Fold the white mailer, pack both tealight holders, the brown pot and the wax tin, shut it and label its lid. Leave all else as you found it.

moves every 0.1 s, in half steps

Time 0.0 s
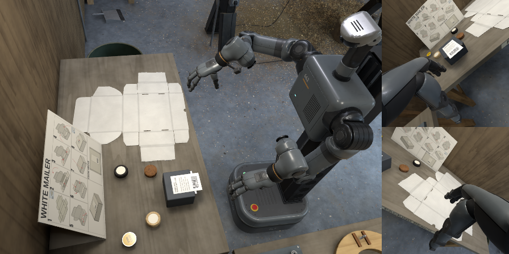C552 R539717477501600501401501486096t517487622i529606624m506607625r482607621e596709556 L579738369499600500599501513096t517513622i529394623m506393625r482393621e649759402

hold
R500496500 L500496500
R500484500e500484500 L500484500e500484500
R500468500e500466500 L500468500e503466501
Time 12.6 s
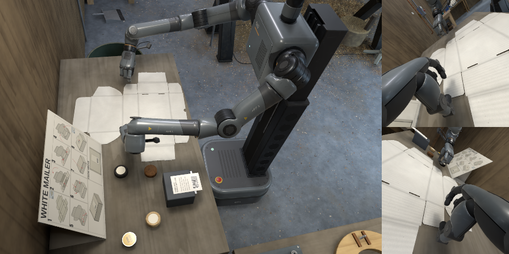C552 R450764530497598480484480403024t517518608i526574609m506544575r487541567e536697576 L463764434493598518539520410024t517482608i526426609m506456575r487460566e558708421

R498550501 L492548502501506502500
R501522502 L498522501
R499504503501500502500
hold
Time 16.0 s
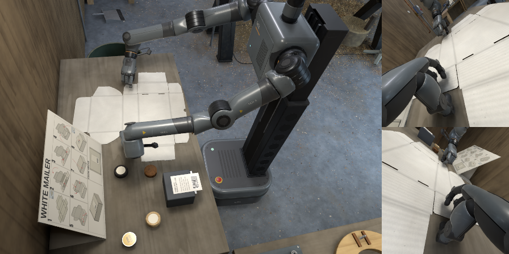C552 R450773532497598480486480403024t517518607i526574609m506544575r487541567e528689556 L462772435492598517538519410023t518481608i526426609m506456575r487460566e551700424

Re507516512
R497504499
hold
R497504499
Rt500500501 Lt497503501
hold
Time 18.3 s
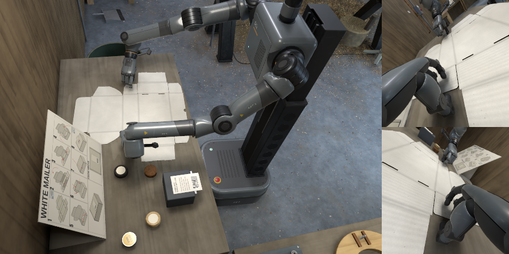C552 R450773532497598481486481403024t517518608i526574609m506544575r487541567e523682549 L462772435492598517538519410024t517481608i526426609m506456575r487460566e553706423

R495502499
R490502499 Lt499503501
R488500500
R485498502 Lt499502500
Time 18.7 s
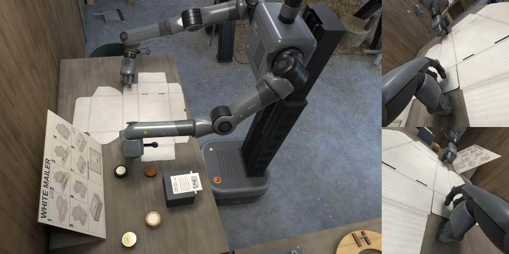C552 R449773531497598481486481403024t518518608i526574609m506544575r487541567e523684551 L461772435492598517538518410024t517482608i526426609m506456575r487460566e554706423

R485494502497500499500
R487490501t500501499e521538543
R491488501498502501500e520536541
R497486499e524538544
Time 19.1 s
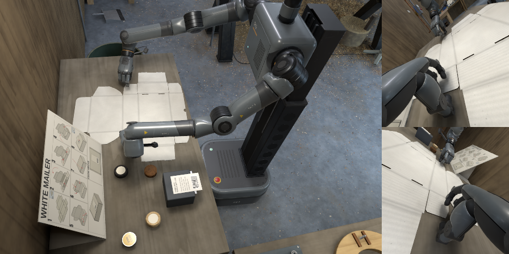C552 R446771532497598480485480403024t517518608i526574609m506544575r487541567e527692560 L461772435492598517538519410025t517482608i526426609m506456575r487460566e554707423

R503486498e528536542
R508486498500498500500e527528537 Lt499501500
R510488497
R510492497
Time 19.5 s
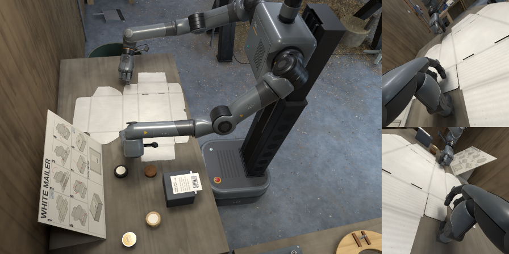C552 R448768531497598480486480403024t517519607i526574609m506544575r487541567e532698568 L461772435492598517538519409025t517482608i526426609m506456575r487460566e554706423

R508494498
R503498498 Lt499500500
hold
hold
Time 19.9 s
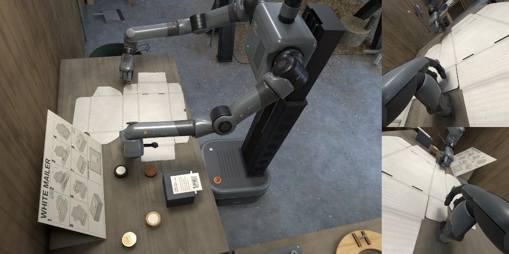C552 R449767531497598480486480403024t517519607i526574609m506544575r487541567e534700570 L461772435492598517538519410024t517482607i526426609m506456575r487460566e554706423

Lt499500501
hold
R504500500 L504502500 B502500500
R510500501 L510502501 B505500500
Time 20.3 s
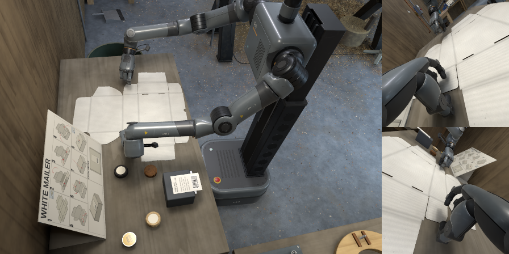C552 R450767531497598480486480403024t517519607i526574609m506544575r487541567e534700570 L462772435492598517538519410024t517482608i526426609m506456575r487460566e554707423

R514502503 L514504501 B508500500
R512502504 L514504501 B508500500
R509502504 L510504501 B506500500
L505502501t500501500
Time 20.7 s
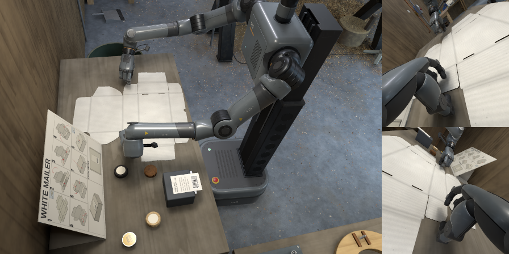C552 R449767531498598480486480403024t517519607i526574609m506544575r487541567e535703574 L461772435492598517538518409024t517481608i526426609m506456575r487460566e555711422

hold
R502498499
hold
hold
hold
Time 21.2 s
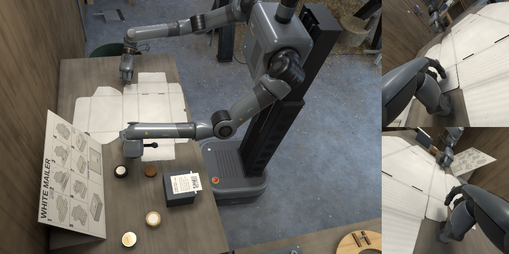C552 R449767531497598480486480403024t517519607i526574609m506544575r487541567e535703574 L461772435492598517538519409024t516482607i526426609m506456575r487460566e555711422

R502512499 L502502499t501500501
R503524498 L504504500503500501500
R503530498
R502526496 L501504502502500499500
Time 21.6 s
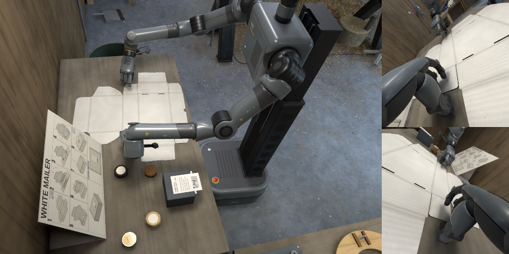C552 R450771531498598480486480403024t517519607i526574609m506544575r487541567e534703572 L462772435492598518538520410024t517481607i526426609m506456575r487460566e556711421

R503518489 L500504512t502501500
R504508479 L499504522
R503502475 L498504527
R504502476500502500500 L497504525
